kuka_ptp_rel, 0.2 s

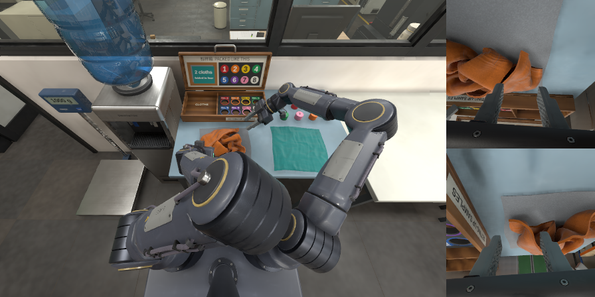R joints 25 56 33 73 -6 62 -95, 566 -123 870, -7 67 -74, -100 -10 0, 50. L joints -85 61 -70 140 -43 -28 75, 410 81 884, 66 -9 -74, 13 99 0, 44. Torso joints 475. Base. Head 0 58. Camera 42 -2 1474, 53 0 -85, 0 -100 0

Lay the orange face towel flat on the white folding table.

R: PTP_REL {A1 -0.29, A2 0.42, A3 -0.11, A4 -0.01, A5 -0.09, A6 -0.46, A7 0.10}
L: PTP_REL {A1 0.81, A2 1.81, A3 0.65, A4 0.13, A5 1.54, A6 -1.66, A7 -0.47}
L: GRIP(40.6)
